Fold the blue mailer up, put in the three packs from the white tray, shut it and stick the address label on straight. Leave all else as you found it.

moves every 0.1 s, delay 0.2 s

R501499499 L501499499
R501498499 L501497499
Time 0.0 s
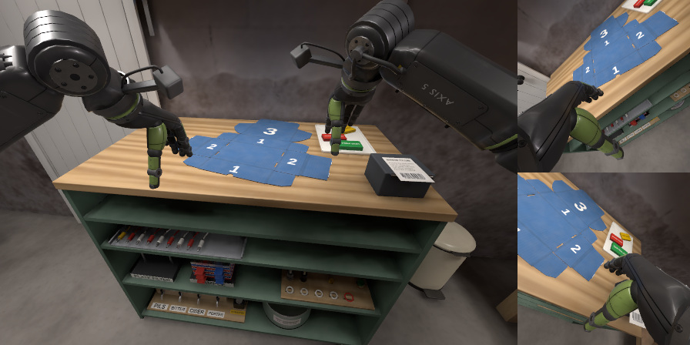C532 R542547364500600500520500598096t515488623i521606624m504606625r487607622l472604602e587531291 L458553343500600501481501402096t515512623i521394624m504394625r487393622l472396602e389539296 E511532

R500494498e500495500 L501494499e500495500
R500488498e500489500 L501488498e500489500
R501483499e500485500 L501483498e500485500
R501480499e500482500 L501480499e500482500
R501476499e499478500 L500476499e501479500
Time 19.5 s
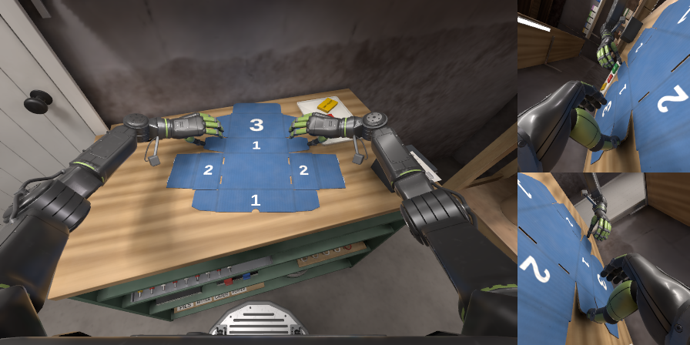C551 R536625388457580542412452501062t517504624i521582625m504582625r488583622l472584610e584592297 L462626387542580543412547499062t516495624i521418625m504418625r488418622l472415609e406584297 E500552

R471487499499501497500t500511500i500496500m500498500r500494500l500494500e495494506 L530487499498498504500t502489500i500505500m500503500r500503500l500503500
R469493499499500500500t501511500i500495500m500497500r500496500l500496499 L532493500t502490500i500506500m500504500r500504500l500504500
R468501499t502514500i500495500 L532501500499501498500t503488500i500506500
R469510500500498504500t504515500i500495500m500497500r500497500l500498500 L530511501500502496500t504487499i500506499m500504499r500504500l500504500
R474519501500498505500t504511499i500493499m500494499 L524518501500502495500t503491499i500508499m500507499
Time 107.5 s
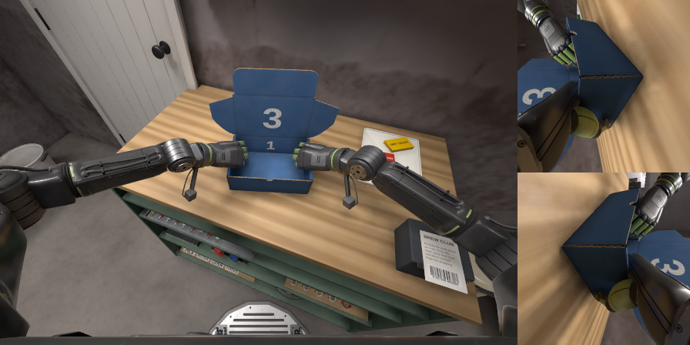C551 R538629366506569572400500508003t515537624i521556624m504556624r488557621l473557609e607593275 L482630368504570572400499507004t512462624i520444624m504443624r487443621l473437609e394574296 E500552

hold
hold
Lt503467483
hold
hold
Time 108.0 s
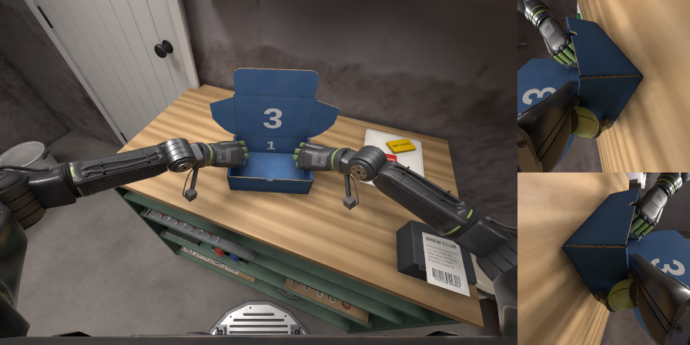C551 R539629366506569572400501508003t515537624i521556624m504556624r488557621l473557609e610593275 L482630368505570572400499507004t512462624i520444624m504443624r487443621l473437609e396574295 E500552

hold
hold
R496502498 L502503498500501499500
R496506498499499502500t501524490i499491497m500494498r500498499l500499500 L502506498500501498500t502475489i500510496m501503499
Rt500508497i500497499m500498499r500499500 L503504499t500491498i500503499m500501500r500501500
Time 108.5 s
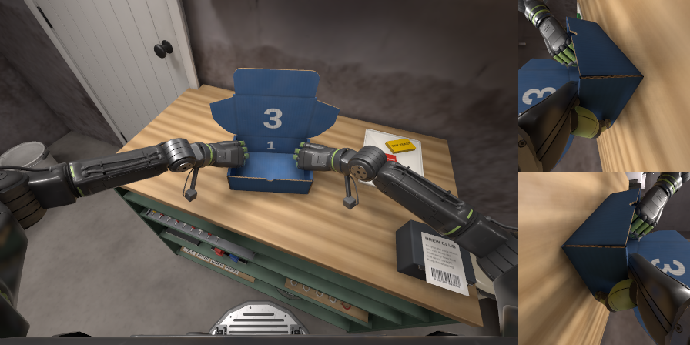C551 R539629366506569572400501508003t515537624i521556624m504556624r488557621l473557609e609593275 L482630368505569572400500507004t512462624i520444624m504443624r487443621l473437609e396574295 E500552

R497502498t500499500i500501500m500501500r500501500l500501500 L503502500t500501500i500499500m500499500r500499500l500499500
Rt500498500i500504500m500504500r500503500l500502500 L502501501t500502499i500496500m499497500r500497500l500496500
R498497498t500497500i500506500m500506500r500506500l500506500 L500498502500501500500t500503499i500494500m500494500r500494500l500494500
R500482495494500501500t500489499i500511501m500511500r500509500l500509500 L499482498495501501500t501511499i500489501m500490501r500491500l500491500
R500465492488500501500t500489499r500509501l500508500 L499465493489500501500t502512499i500492501r500491500l500496500
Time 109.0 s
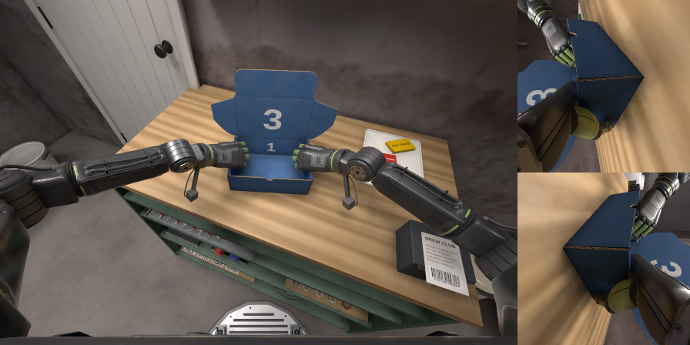C551 R538630366505570571400499507011t515533625i521558624m504559625r488559621l473558609e609593276 L483631368506570571400501508011t513467625i521441624m504441624r487441622l473434609e397574296 E500552

R500458489484499501500t500493500i500506501m500506501r500507501l500509500 L498458489484500501500t502508500i500495501m500495501r500493500l500498500
R501460487482499501500t500499501 L498460486482501501500t501501501i500498501e499467506
R504464487482500502500 L495464487482501500500t500498501e500475504
R506470489483499503500 L492470489482501499500i500499500m500499500
R510477492484498504500t500501500 L489477493483502498500t500499500
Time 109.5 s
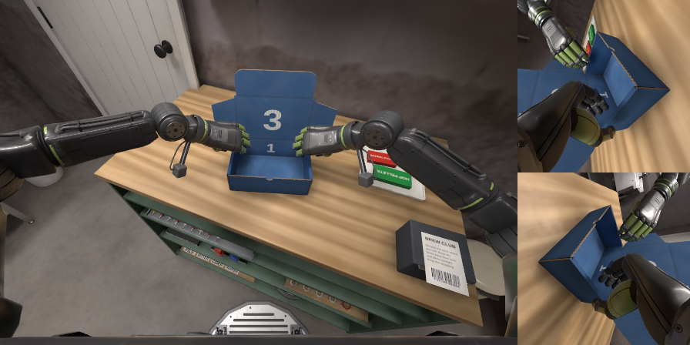C551 R538613361503586551400499507030t515523625i521568625m504569625r488570622l473571609e610584282 L482614364505586551400501508030t515477625i521432625m504432625r487430622l473428609e396559299 E500552

R512484495485498505500t500496500i500506501m500505500r500505500l499505500 L488483495485502497500t500505499i500495500m500495500r500496500l500495500
R511489496488499504500 L489489497488501497500i500495500m500495500r500495500
R508493497492499503500i500504500 L492493498491501498500
R504496498 L496496498
L499498498499500499500
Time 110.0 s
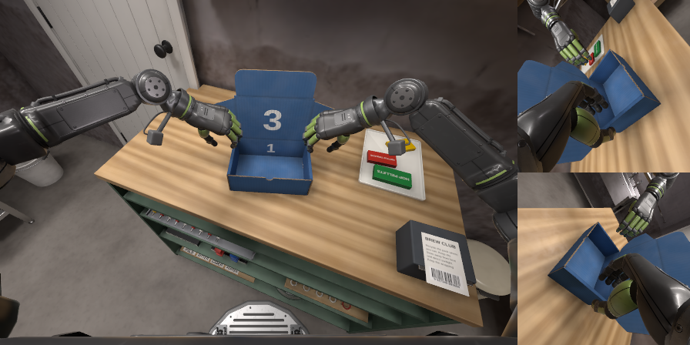C551 R544604356495596526400493505038t515521625i521574626m504574625r488574622l472576609e611578286 L476605360509596526401507510038t514480624i521427625m504427625r487426622l473424609e395555299 E500552

L499499499
R500499499
hold
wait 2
R499499498 L499499499
hold
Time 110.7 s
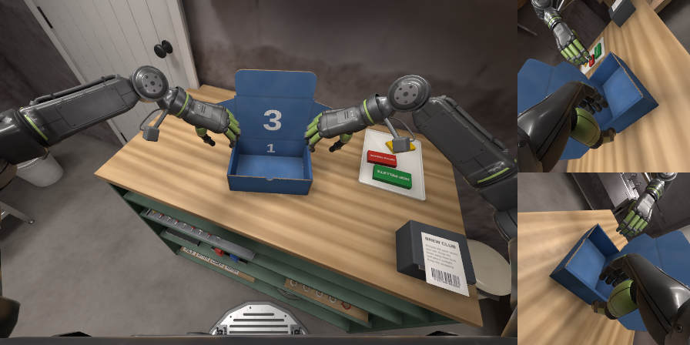C551 R544604356494597525400492505039t514520625i521574625m504574625r488575622l472576609e611577286 L475605360510597523401508510040t514481624i521426625m504426625r487425622l473423609e395556299 E500552

hold
hold
R508500499499508500500t501498500i500502500m500502500r500502500l500502500
R516501499499516500500t501496500i500503500m500503500r500503500l500504500
R519502498499518500500m500503500r500503500 L500499498
R519503498499519500500t500496500i500503500m500503500r500503500l500503500
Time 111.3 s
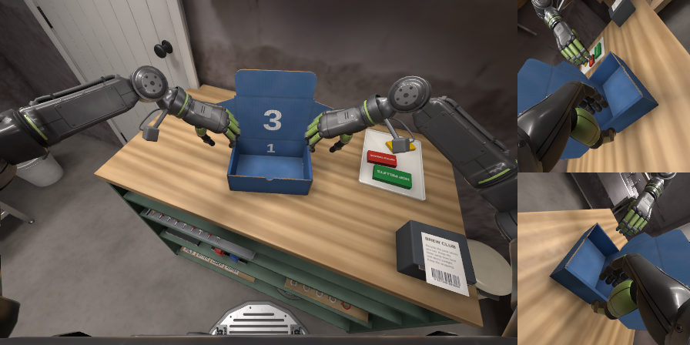C551 R546604356495597524401493510040t515520625i521575625m504575625r488575622l472577609e612577285 L475605360510597523401508510040t514481624i521426625m504426625r487425622l473423609e395556299 E500552

R519502499499519500500
R519502499499518500500t500497500i499503500m500503500r500503500l500503500
R519503499499518499500
R519503499499518499500
R519503499499518500500i500501500
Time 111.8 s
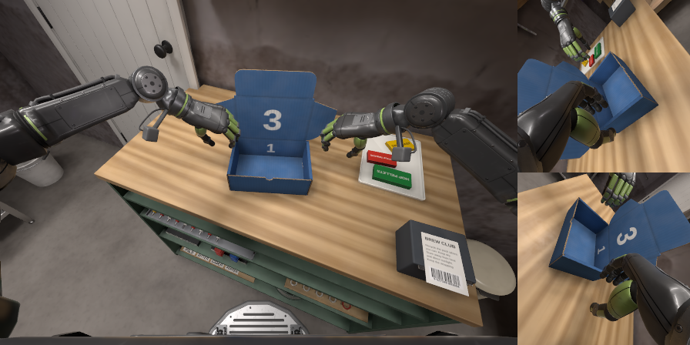C551 R557606356503597523410493544049t515514625i521579625m504579626r488579622l472582609e619575276 L475605360510597524401508510040t514481624i521426625m504426625r487425622l473423609e395556299 E500552

R519503499499519500500
R518504499499519499500
R518504499499518499500
R519505499499518500500
R519505499499518500500
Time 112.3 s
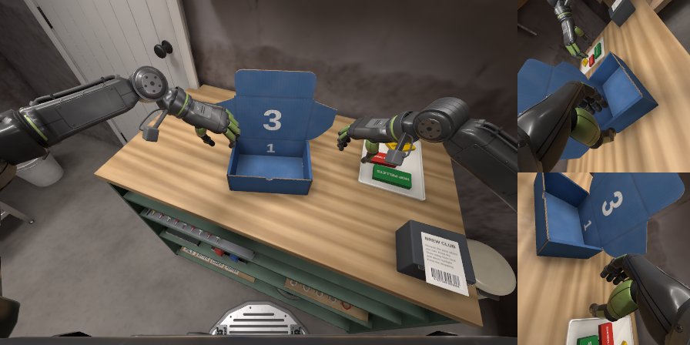C551 R569608356512598517434495575052t515513625i521581625m504581626r488581622l472583609e623573269 L475605360510597524401508510040t514481624i521426625m504426625r487425622l473423609e395556299 E500552

R519505499499518499500
R519506499499519499500t500497500i500503500m500503500r500504500l500503500
R519507500499519499500
R519507500499518499500
R519507499499518500500
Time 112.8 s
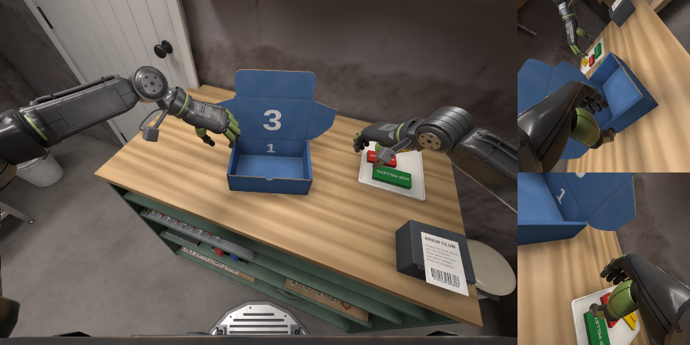C551 R579612355517598511460496592053t515513625i521581625m504581626r488582622l472584609e624573266 L475605360510597524401508510040t514481624i521426625m504426625r487425622l473423609e395556299 E500552

R519507499499518500500
R519507499499518499500
R519508499499518499500
R519508500499519499500
R519507500499519499500
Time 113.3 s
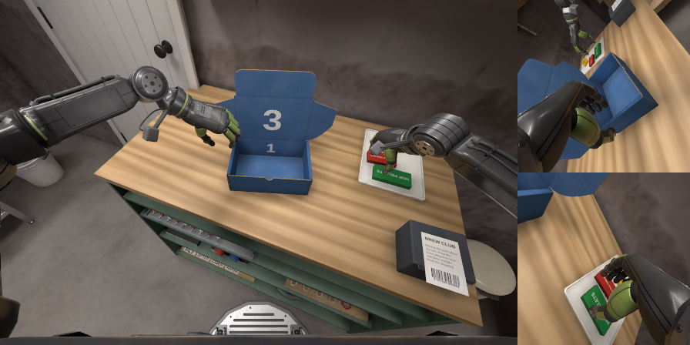C551 R591617355520598502498499600058t515510625i521583625m504583626r488585622l472586609e624576266 L475605360510597524401508510040t514481624i521426625m504426625r487425622l473423609e395556299 E500552

R519507500499518499500
R518507499499517500500
R515505499500514500500
R511503499500510499500
R505501499500505499500e499499504
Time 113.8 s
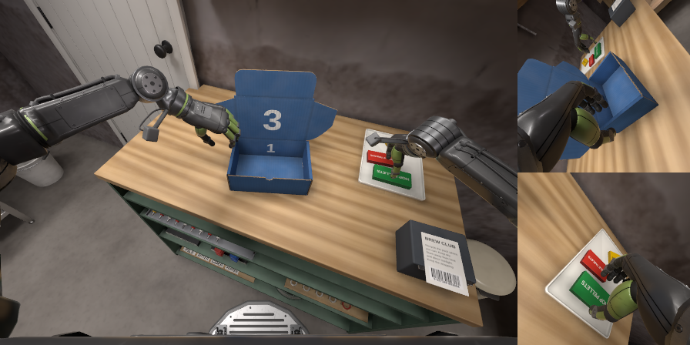C551 R601621355519598494529500596058t515510625i521583625m504583626r488585622l472586609e622578267 L475605360510597524401508510040t514481624i521426625m504426625r487425622l473423609e395556299 E500552

hold
R499498499500500500500
hold
R500501499
R504514501
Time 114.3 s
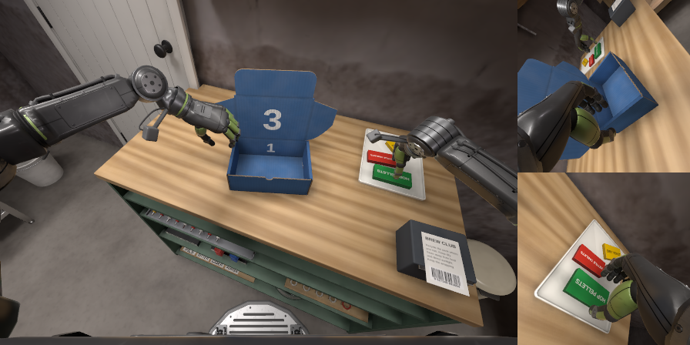C551 R604622355519598492538500592058t515510625i521583625m504583626r488585622l472586609e622578268 L475605360510597523401508510040t514481624i521426625m504426625r487425622l473423609e395556299 E500552

R507526502
R505526501
R501518499
R499508499
hold
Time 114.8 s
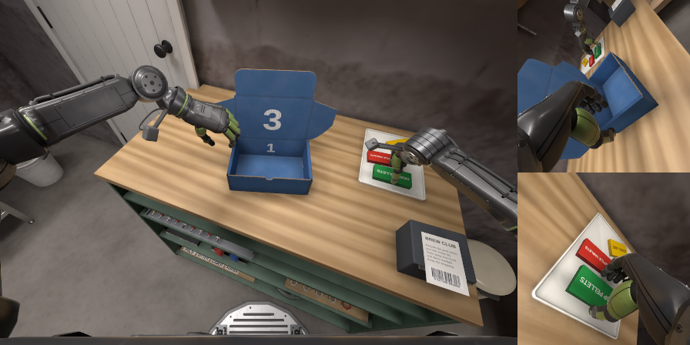C551 R606631356519598492538501593058t515510625i521583625m504583626r488585622l472586609e621580268 L475605360510597524401508510040t514481624i521426625m504426625r487425622l473423609e395556299 E500552

hold
Rt500505500i501495500m500495500r500495500l500495500
hold
Rm500495500r500495500l500496500
Rt500499499i500495500m500500499r500495500l500496500
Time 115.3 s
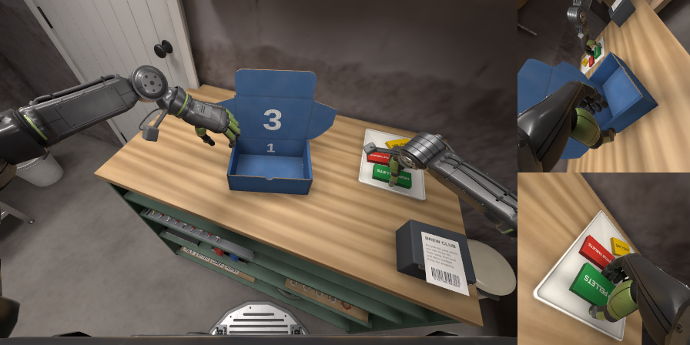C551 R606633356519598492538500593056t515511625i521583625m504582626r488584622l472585609e621581268 L475605360510597524401508510040t514481624i521426625m504426625r487425622l473423609e395556299 E500552

Ri500495500r500495500l500496500
Ri500495500r500499500l500496500
Ri500495500l500496500
Ri500499500l500495500
Rt500506500i500498500m500499500r500499500l500501500
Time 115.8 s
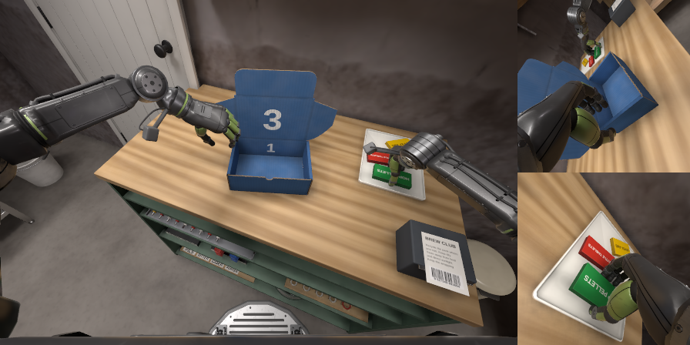C551 R606633356519598493538499592055t515510624i521579625m504581625r488578622l472577609e621581267 L475605360510597524401508510040t514481624i521426625m504426625r487425622l473423609e395556299 E500552

Rt500511500i500496500m500498500
Rt500513499i500493499m501497500r500498499
Rr500497499
Rt500512499i500491499m500496500l500499500
Rr500498500
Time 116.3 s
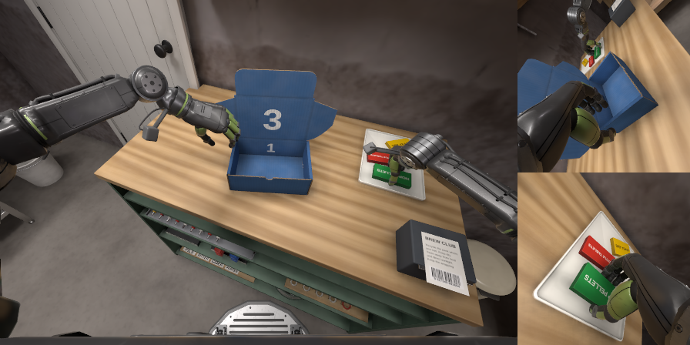C551 R606633356519598493538500593051t516513624i521579625m504580625r487577621l472577609e621581267 L475605360510597524401508510040t514481624i521426625m504426625r487425622l473423609e395556299 E500552

hold
R500499498
R500492498
R499482498499499500500
R493472499500494500500
R487469499500489500500
R483474498500485500500
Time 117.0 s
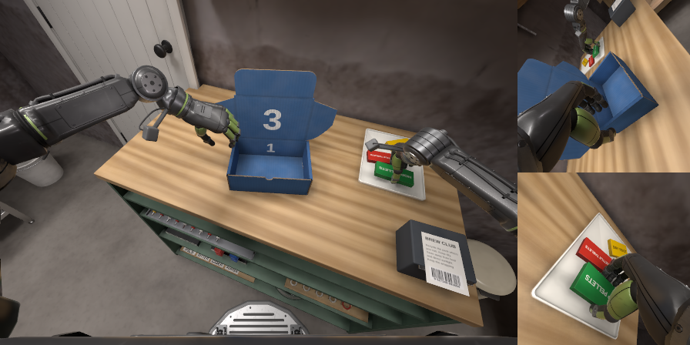C551 R605628356519598492536500593051t515513624i521579625m504579625r487576621l473576609e621580267 L475605360510597523401508510040t514481624i521426625m504426625r487425622l473423609e395556299 E500552

R480482498500482500500
R479488499500481500500
R479490499500482500500
R479491498500482501500
R479491498500481501500
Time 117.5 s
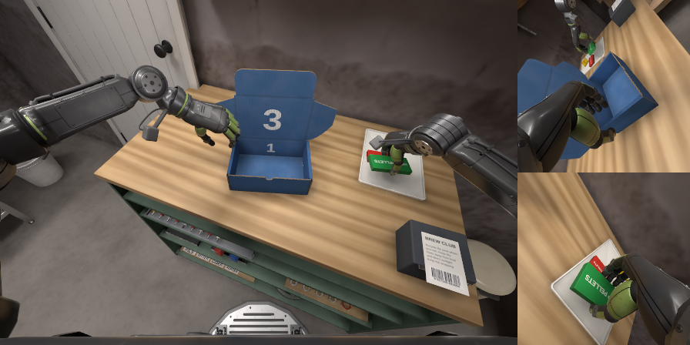C551 R596618356521598498506500600051t515513624i521579625m504579625r487576621l473576609e623576267 L475605360510597524401508510040t514481624i521426625m504426625r487425622l473423609e395556299 E500552

R479490498501481500500
R479490498501481500500
R479490498500482500500
R479490498500482501500e499495505
R479491498500481501500
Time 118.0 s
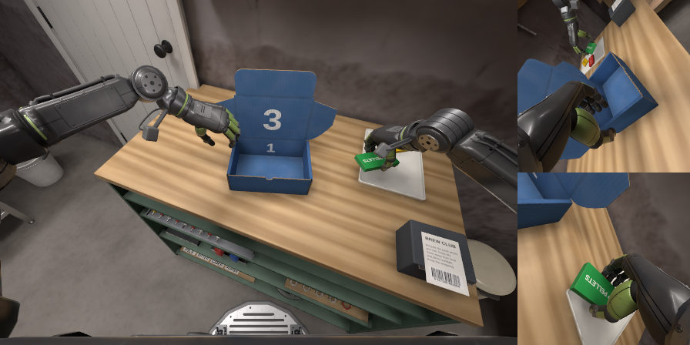C551 R585614356520598506470500595051t515513624i521579625m504579625r487576621l473576609e624574266 L475605360510597524401508510040t514481624i521426625m504426625r487425622l473423609e395556299 E500552

R479491499500481500500
R476492499500481500500
R474492500500482500500
R472493500500482500500
R470495501500481501500
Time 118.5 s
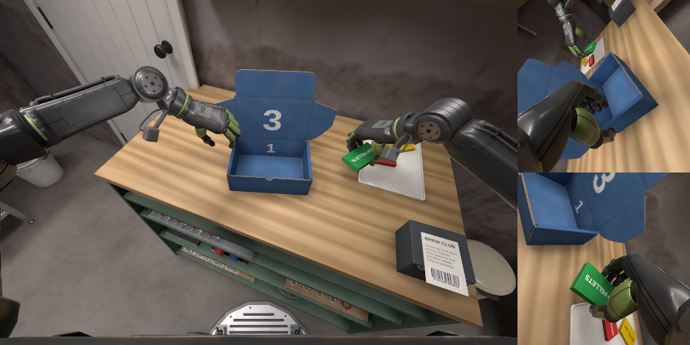C551 R572610356517598513439500579051t515513624i521579625m504579625r487576621l473576609e623573270 L475605360510597524401508510040t514481624i521426625m504426625r487425622l473423609e395556299 E500552

R466496502500481501500
R462497502500482500500
R460497502500482500500
R461498503501481500500
R461497503501481500500
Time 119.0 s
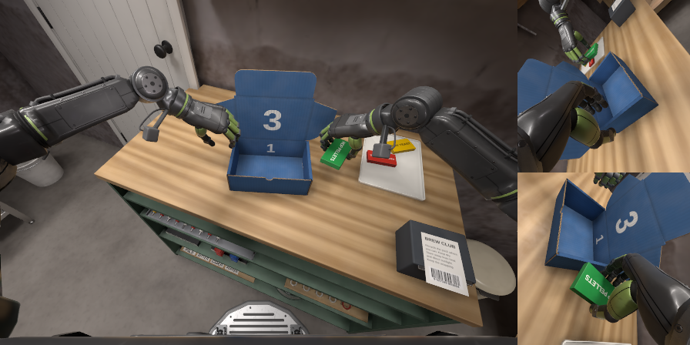C551 R552608358510598517413501550051t515513624i521579625m504579625r487576621l473576609e613577282 L475605360510597524401508510040t514481624i521426625m504426625r487425622l473423609e395556299 E500552

R460498503500482500500
R459498504500482501500
R457499504500482501500
R453500505500486500500
R451502506501491500500
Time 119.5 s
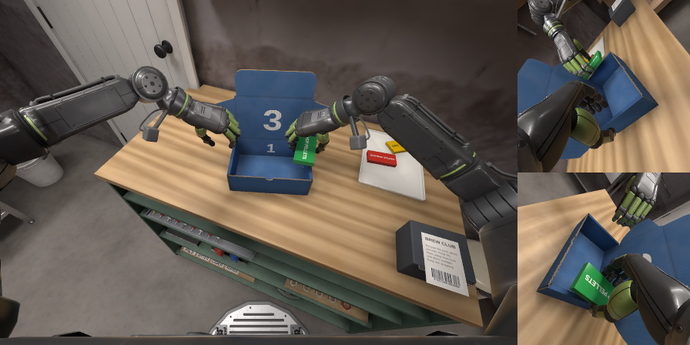C551 R529608361503598520401500516051t515513624i521579625m504579625r487576621l473576609e599579296 L475605360510597524401508510040t514481624i521426625m504426625r487425622l473423609e395556299 E500552

R459503506501496500500e469498519
R471503504
R486501501
hold
hold
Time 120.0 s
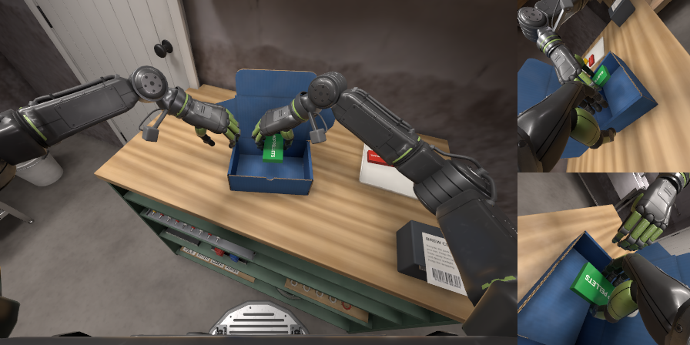C551 R510610364502598520400500508051t515513624i521579625m504579625r487576621l473576609e586579304 L475605360510597523401508510040t514481624i521426625m504426625r487425622l473423609e396556299 E500552

R501499499
R500502499
R500519499
R500537499
R500545498
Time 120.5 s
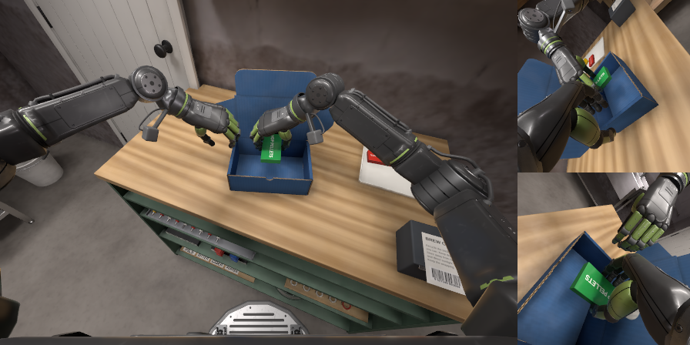C551 R510611364502598521400500508051t515513624i521579625m504579625r487576621l473576609e585579304 L475605360510597524401508510040t514481624i521426625m504426625r487425622l473423609e395556299 E500552

R500541498
R501531498
R501519499t500509499i500494499m500497499
R501508499t500503500i500498500m500499500
Rt500499500i500501500m500501500r500501500l500501500
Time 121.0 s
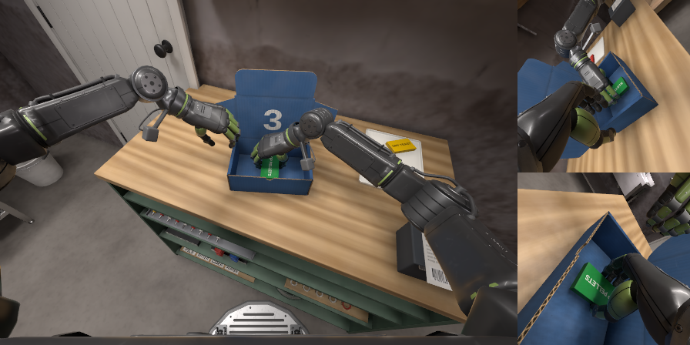C551 R510632364502598521400500508051t515513624i521579625m504579625r487576621l473576609e583589300 L475605360510597523401508510040t514481624i521426625m504426625r487425622l473423609e395556299 E500552

Rt500497500i500503500m500504500r500504500l500504500
Rt500495500i500505500m500505500r500506500l500506500
Rt500492500i500510500m500509500r500512500l500512500
R500499499t500494500i500508500
Rt500498500i500504500m500504500
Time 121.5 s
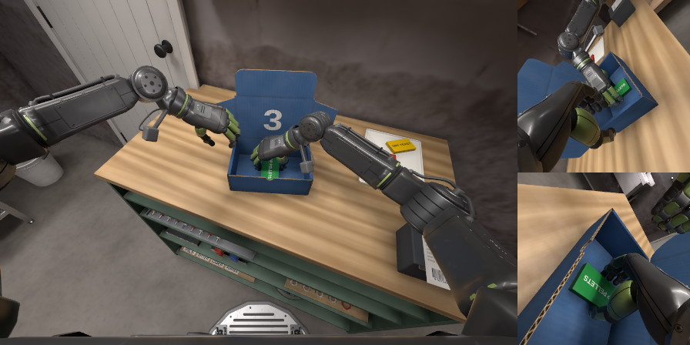C551 R510633364502598521400500508060t515508624i521583625m504584625r487581621l472582610e583590299 L475605360510597524401508510040t514481624i521426625m504426625r487425622l473423609e395556299 E500552

Rl500502499
Rl500502499
hold
hold
R502485499500499500500
R503472498
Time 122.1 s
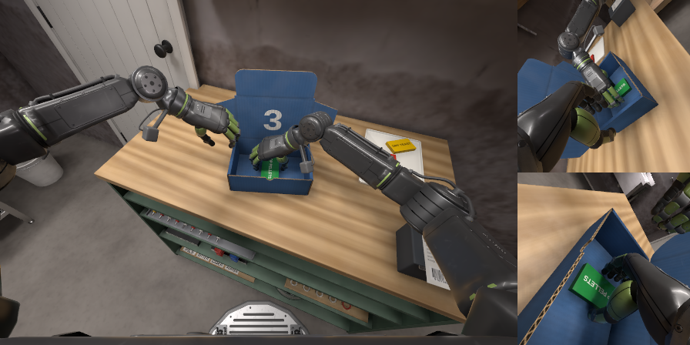C551 R510633364502598521400500508070t515504624i521589625m504589625r487589621l473588610e583590299 L475605360510597524401508510040t514481624i521426625m504426625r487425622l473423609e395556299 E500552

R506464496
R511461495
R518462494
R526467493
R534476493e524486493
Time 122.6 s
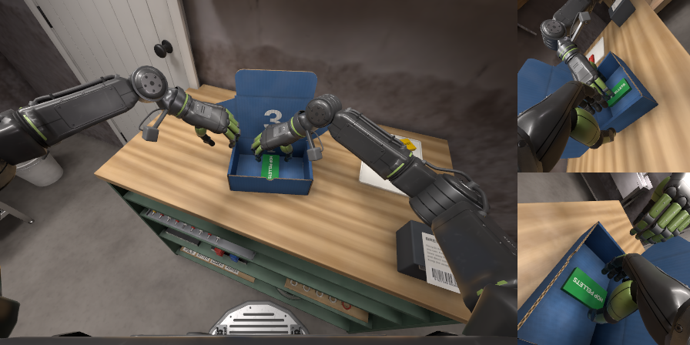C551 R513619363502598521400500507070t515504624i521589625m504589625r487589621l473588610e587584301 L475605360510597523401508510040t514481624i521426625m504426625r487425622l473423609e395556299 E500552

R540485494499501500500
R540493495499507500500
R536498496500515500500r500498500l499501500
R534500496500519500500t500505500i500498500m500499500
R534499496500519500500t500503500i500497500m500497500
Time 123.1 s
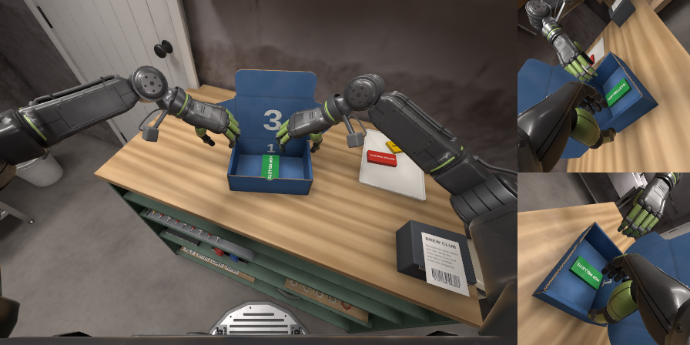C551 R531608360502598520401500512070t515504624i521589625m504589625r487589621l473588610e600579295 L475605360510597524401508510040t514481624i521426625m504426625r487425622l473423609e395556299 E500552

R534499496500518500500t500504500i500498500m500498500
R534499496500518500500i500496500m500496500r500497500l500498500
R534499496500519500500t500504500i500498500m500499500
R534500497500519500500t500501500i500498500m500498500
R533500498500518499500t500504500i500498500
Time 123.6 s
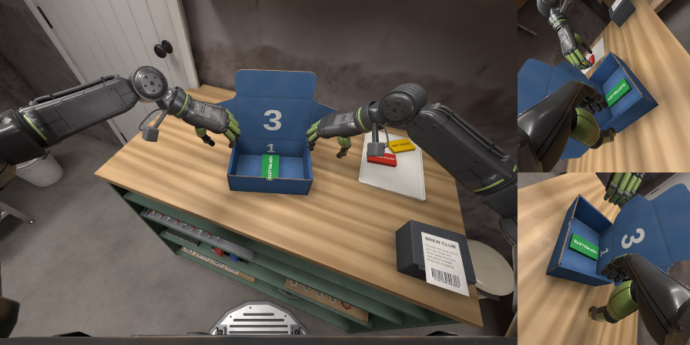C551 R550608358509598518411500545062t515509624i521586625m504586625r487587621l473588610e613577283 L475605360510597524401508510040t514481624i521426625m504426625r487425622l473423609e395556299 E500552

R532501499500518499500t500499500i500499500
R530502501500519500500
R528503503500519500500
R526504506500518499500
R525506508499519499500t500501500r500498500l500498500
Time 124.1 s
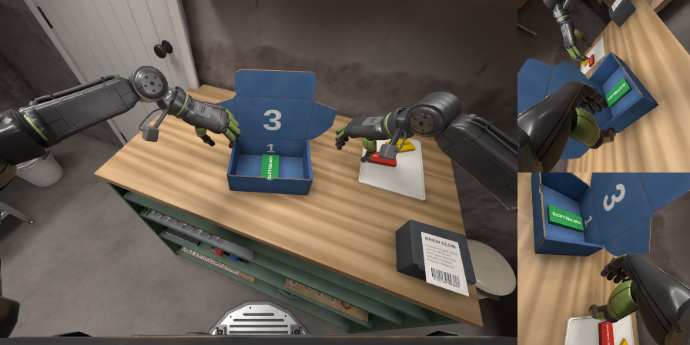C551 R570609358515598513436500577059t515510624i521584625m504585625r487585621l473586610e621574272 L475605360510597524401508510040t514481624i521426625m504426625r487425622l473423609e395556299 E500552

R523507510500519500500t500505500i500497500m500498500
R521507511500518500500t500501500i501500500m501500500
R521507511500518499500t500504500i500497500m500498500
R521508512500519499500t500499500i500499500
R521509512500519499500
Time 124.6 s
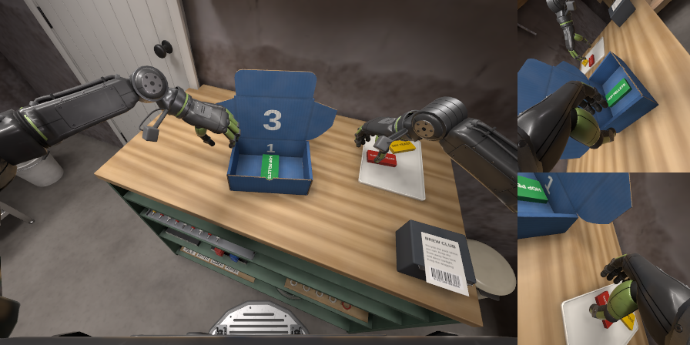C551 R582613362519598507463500593055t515512624i521582625m504584626r487583621l473584610e621575272 L475605360510597524401508510040t514481624i521426625m504426625r487425622l473423609e395556299 E500552

R521508512500518499500i500501500
R520507512500518500500
R521507512501519500500e492502511
R521508512501519499500
R520507512500517499500
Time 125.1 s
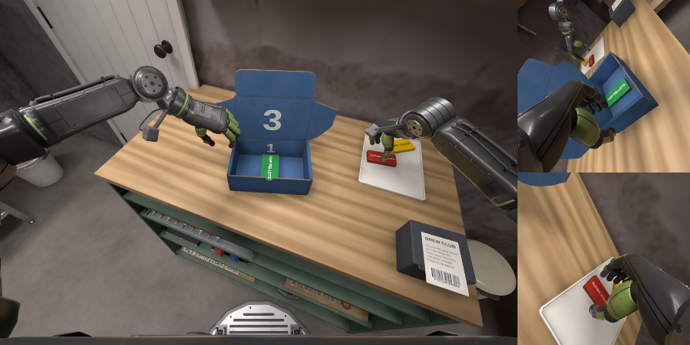C551 R594618369520598499498501600055t515512624i521582625m504582626r487583621l473584610e617578276 L475605360510597524401508510040t514481624i521426625m504426625r487425622l473423609e395556299 E500552

R516506509500514499500
R511503506500510499500
R506501502500506500500
hold
hold
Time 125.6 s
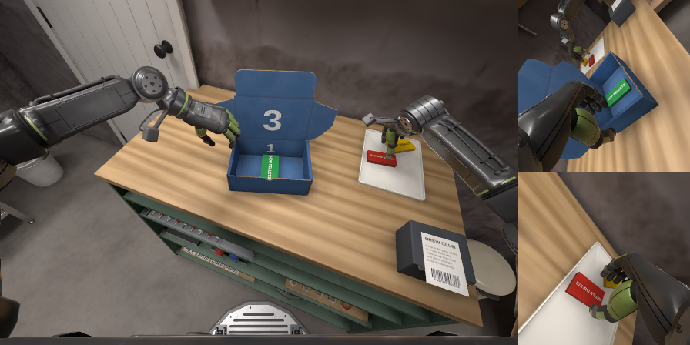C551 R604622375520598494527501596055t515512624i521582625m504582626r487583621l473584610e613580281 L475605360510597524401508510040t514481624i521426625m504426625r487425622l473423609e395556299 E500552

R499499499
R499501499
R499514499501498499500
R499526498501496499500t500501500i500499500m500499500r500499500
R499525498
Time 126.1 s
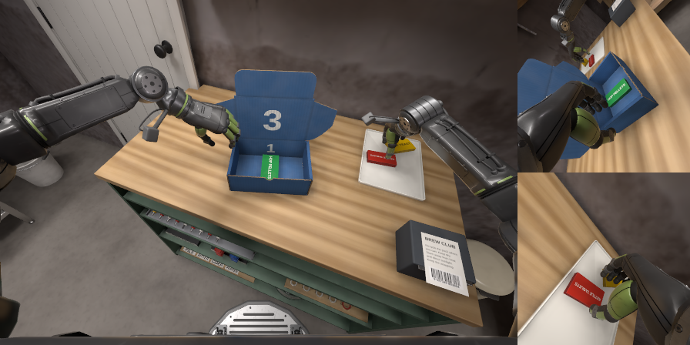C551 R605625375520598494528500596055t515512624i521582625m504582626r487583621l473584610e612581281 L475605360510597524401508510040t514481624i521426625m504426625r487425622l473423609e395556299 E500552

R500517499
R499508499
hold
hold
Rt500505500i500495500m500495500r500495500l500496500
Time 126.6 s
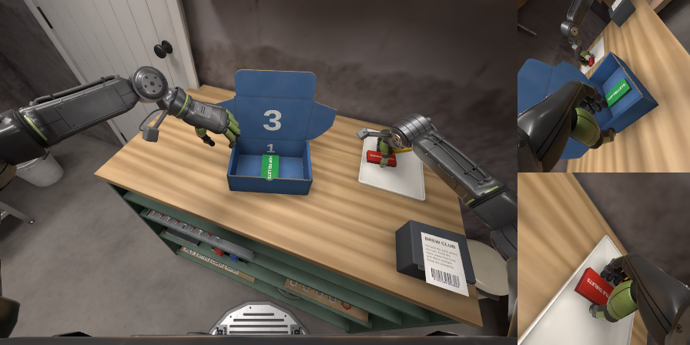C551 R605634375521598495525499597054t515512625i521581625m504582626r487582621l473584610e612584280 L475605360510597524401508510040t514481624i521426625m504426625r487425622l473423609e395556299 E500552

hold
Rm500495500r500495500l500497500
Rt500504500i500495500m500494500r500495500l500497500
Rt500499500i500495500m500499500r500495500l500497500
Ri500495500r500495500l500497500
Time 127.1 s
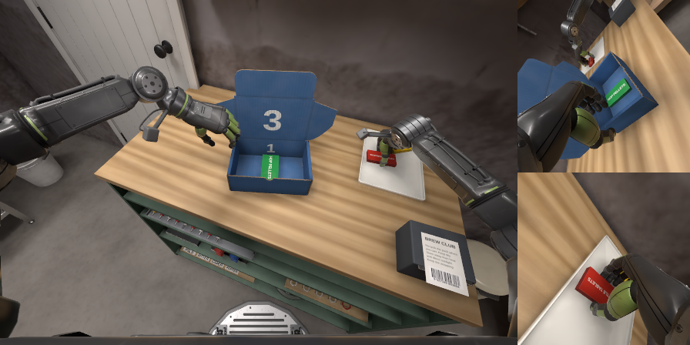C551 R605633375521598495525499597046t515516625i521578625m504577626r487577622l473580610e612584280 L475605360510597524401508510040t514481624i521426625m504426625r487425622l473423609e395556299 E500552

Rt500501500i501500500m500498499r500496500l500496500
Rt500507499i500498499m500497499l500495500
Rt500512498i500496499m500496499r500499500
Rt500514498i500494499
Rt500512498m500496499r500498500
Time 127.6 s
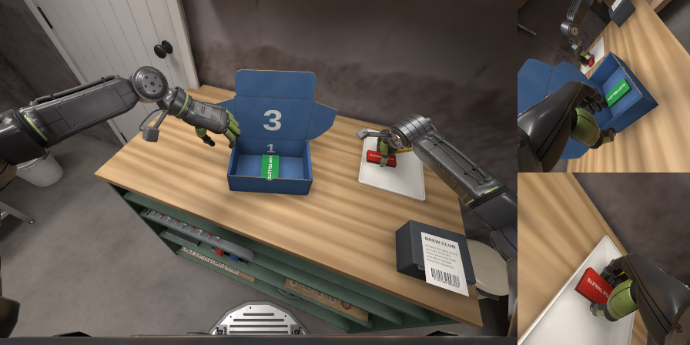C551 R605634375521598495525499597044t516516624i521576625m504575625r487572622l473573610e612584280 L475605360510597524401508510040t514481624i521426625m504426625r487425622l473423609e395556299 E500552

Rm501495499l500499500
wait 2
R500491499
R499482498500499500500
R494473496500495500500
R489470492500491500500
